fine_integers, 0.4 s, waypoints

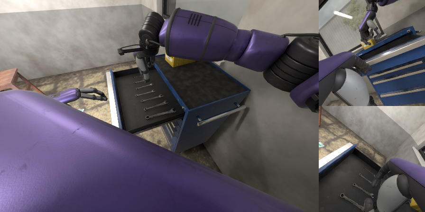R 643 377 152, 0 0 -100, 71 71 0, 26, tips 29 46 199, 28 121 205, 11 76 130, -17 70 115, -38 68 104. L 359 622 7, 35 -36 -87, -82 33 -47, 168, tips 26 19 216, 37 -183 218, 7 -183 219, -22 -184 213, -49 -181 180. Camera 131 32 576, 58 26 -77, 41 -91 -1
64327,37695,15165,-11996,-29033,-66,2632,2857,4618,19904,2789,12149,20481,1091,7591,12988,-1717,7009,11537,-3754,6843,10437,35893,62150,734,-15816,24685,-7703,16800,2639,1868,21615,3679,-18253,21825,699,-18311,21922,-2188,-18399,21276,-4906,-18083,17997

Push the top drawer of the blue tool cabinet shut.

67520,34063,22543,-11999,-29019,-51,5109,2647,2663,21728,2653,13480,21905,1084,7596,13004,-1719,6992,11478,-3648,6858,10440,38376,59671,796,-15798,24659,-7660,16800,2639,1868,21615,3679,-18252,21825,696,-18309,21923,-2191,-18398,21276,-4905,-18082,17998
